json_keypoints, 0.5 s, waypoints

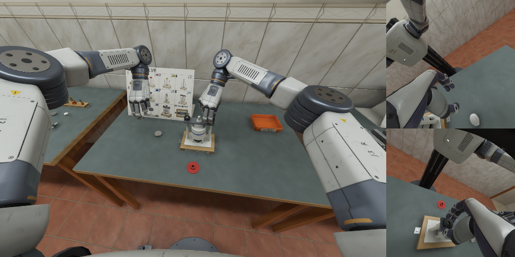R 565 -50 180, 1 1 -100, -88 47 -1, 20, tips 17 29 124, 23 66 125, 6 63 125, -10 43 56, -22 42 51. L 569 254 193, -1 0 -100, 100 6 -1, 36, tips 15 -21 124, 23 -72 125, 6 -72 125, -10 -40 66, -21 -39 60. Base. Head 3 45. Camera 132 5 543, 71 4 -70, 6 -100 0
{"right": {"points": [563.8, -51.3, 299.8, 583.2, -59.4, 180.0, 547.8, -40.7, 179.6], "thumb": [17.4, 29.3, 124.0], "index": [23.4, 65.9, 124.9], "middle": [5.9, 62.8, 124.8], "ring": [-10.1, 43.0, 55.8], "little": [-21.9, 41.6, 50.9]}, "left": {"points": [569.3, 254.5, 312.7, 596.6, 255.9, 192.5, 540.6, 252.8, 192.9], "thumb": [15.0, -21.1, 124.2], "index": [23.3, -72.3, 125.5], "middle": [6.4, -72.1, 125.1], "ring": [-9.6, -40.2, 66.1], "little": [-21.5, -39.4, 59.5]}, "base": [0.0, 0.0, 0.000], "head": [0.056, 0.781]}

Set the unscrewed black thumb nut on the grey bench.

{"right": {"points": [562.0, -49.0, 298.6, 580.6, -58.8, 178.7, 544.7, -40.4, 178.4], "thumb": [17.2, 27.8, 124.0], "index": [23.5, 66.8, 124.9], "middle": [5.8, 64.5, 124.6], "ring": [-10.2, 43.2, 55.7], "little": [-21.5, 41.6, 50.8]}, "left": {"points": [568.6, 254.4, 312.8, 595.9, 255.9, 192.6, 540.1, 252.8, 192.9], "thumb": [14.9, -20.6, 124.2], "index": [23.3, -72.2, 125.5], "middle": [6.0, -72.6, 125.0], "ring": [-9.6, -40.2, 66.2], "little": [-21.3, -39.0, 59.2]}, "head": [0.054, 0.781]}
